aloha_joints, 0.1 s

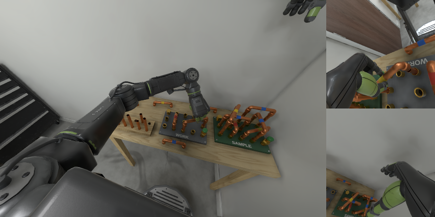R joints 129 26 -82 61 -94 99 -144, 551 -182 522, 0 0 -100, 100 -4 0, 96, tips 15 -12 123, 21 106 124, 4 106 125, -13 107 122, -28 104 102. L joints 76 12 -75 66 111 -87 -102, 477 -31 105, 13 -22 -97, 86 51 0, 4, tips 16 -32 124, 17 -59 126, 7 -45 63, -10 -43 56, -22 -42 51. Torso joints 458. Base. Camera 100 24 560, 64 22 -74, 32 -95 0
[1.324, 0.214, -1.301, 1.149, 1.937, -1.527, -1.788, 0.04, 0.016, -0.032, 0.124, 0.017, -0.059, 0.126, 0.007, -0.045, 0.063, -0.010, -0.043, 0.056, -0.022, -0.042, 0.051, 2.245, 0.454, -1.431, 1.061, -1.642, 1.732, -2.511, 1.00, 0.015, -0.012, 0.123, 0.021, 0.106, 0.124, 0.004, 0.106, 0.125, -0.013, 0.107, 0.122, -0.028, 0.104, 0.102, 0.458, 0.000, 0.000, 0.000]

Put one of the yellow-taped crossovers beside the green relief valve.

[1.323, 0.224, -1.299, 1.169, 1.921, -1.513, -1.801, 0.00, 0.018, -0.046, 0.120, 0.018, -0.045, 0.121, 0.007, -0.045, 0.063, -0.010, -0.044, 0.055, -0.022, -0.042, 0.051, 2.245, 0.454, -1.431, 1.061, -1.642, 1.732, -2.511, 1.00, 0.015, -0.012, 0.123, 0.021, 0.106, 0.124, 0.004, 0.106, 0.125, -0.013, 0.107, 0.122, -0.028, 0.104, 0.102, 0.458, 0.000, 0.000, 0.000]
